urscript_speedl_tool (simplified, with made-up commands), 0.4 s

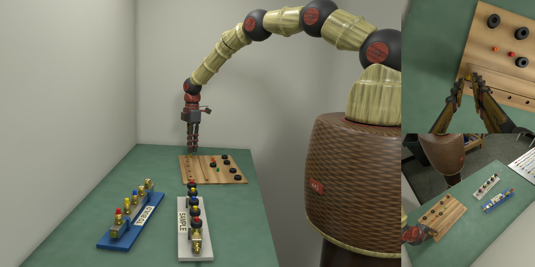R -30 434 1485, 0 100 -1, 44 -1 -90, 20. Base. Camera 1333, 1 24 97, 100 -3 0

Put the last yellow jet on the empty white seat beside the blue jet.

speedl(in_tool([0.003, -0.001, 0.018, 0.00, 0.00, 0.00]), a=5)
rq_move(217)
set_base([0.000, 0.000, 0.000])
